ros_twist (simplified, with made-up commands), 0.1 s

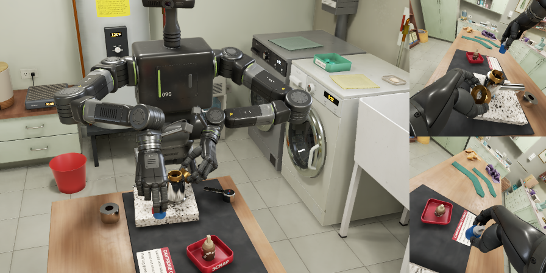R 661 -175 170, 1 0 -100, 99 -11 1, 26, tips 15 26 124, 24 67 125, 5 67 125, -10 40 59, -21 40 53. L 431 -47 91, 19 -76 -62, -97 -25 1, 42, tips 19 -16 124, 23 -74 125, 5 -73 125, -10 -43 56, -22 -42 51. Base. Camera 1572 -306 850, -85 24 -47, 27 96 0

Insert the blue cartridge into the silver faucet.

right_twist: {linear: {x: -0.196, y: 0.091, z: 0.062}, angular: {x: 0.07, y: 0.02, z: -0.22}}
right_gripper: {position: 0.011}
right_thumb: {thumb_x: 0.000, thumb_y: 0.000, thumb_z: 0.000}
right_index: {index_x: 0.000, index_y: 0.000, index_z: 0.000}
right_middle: {middle_x: 0.000, middle_y: 0.000, middle_z: 0.000}
right_ring: {ring_x: 0.000, ring_y: 0.000, ring_z: 0.000}
right_little: {little_x: 0.000, little_y: 0.000, little_z: 0.000}
left_twist: {linear: {x: 0.000, y: 0.000, z: 0.000}, angular: {x: 0.00, y: 0.00, z: 0.00}}
left_gripper: {position: 0.027}
left_thumb: {thumb_x: 0.000, thumb_y: 0.000, thumb_z: 0.000}
left_index: {index_x: 0.000, index_y: 0.000, index_z: 0.000}
left_middle: {middle_x: 0.000, middle_y: 0.000, middle_z: 0.000}
left_ring: {ring_x: 0.000, ring_y: 0.000, ring_z: 0.000}
left_little: {little_x: 0.000, little_y: 0.000, little_z: 0.000}
cmd_vel: {linear: {x: 0.000, y: 0.000}, angular: {z: 0.00}}
